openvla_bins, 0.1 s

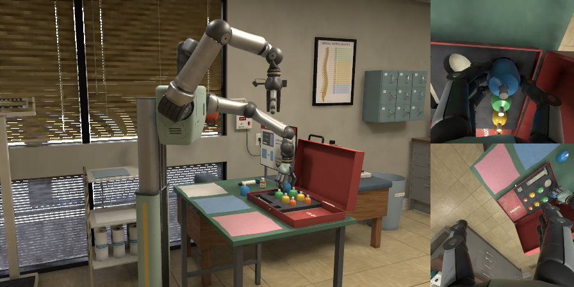R 260 -153 1605, 0 99 15, 17 -15 97, 126, tips 0 -75 145, 23 74 147, 0 74 147, -23 74 147. L 409 252 2057, 1 99 17, 93 -7 36, 50, tips 0 36 144, 23 -24 147, 0 -32 147, -23 -19 147. Base. Camera 631, 0 -99 -15

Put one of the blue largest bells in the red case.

128 128 128 128 128 128 255 128 128 128 128 128 128 128 128 128 128 128 128 128 131 128 128 128 128 72 128 128 128 128 128 128 128 128 128 128 128 128 128 128 128
